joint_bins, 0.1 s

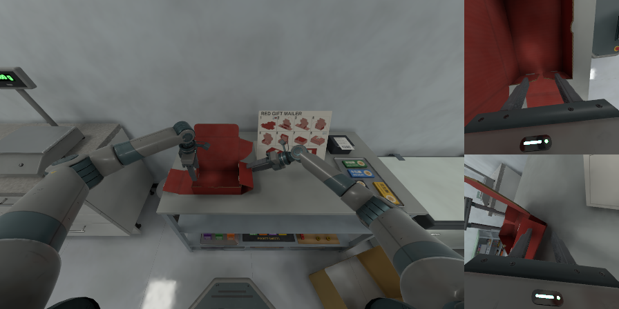R joints 42 34 -51 77 99 -56 6, 681 -107 64, 16 80 -58, 22 -60 -77, 52. L joints 65 34 -76 94 69 -90 -33, 631 188 90, 2 0 -100, -100 -1 -2, 70. Torso joints 790. Base. Head 0 45. Camera 136 -2 718, 70 0 -71, 0 -100 0

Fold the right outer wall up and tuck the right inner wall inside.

133 126 122 134 115 129 145 115 128 128 128 128 128 128 128 140 128 128 128 128 128 128
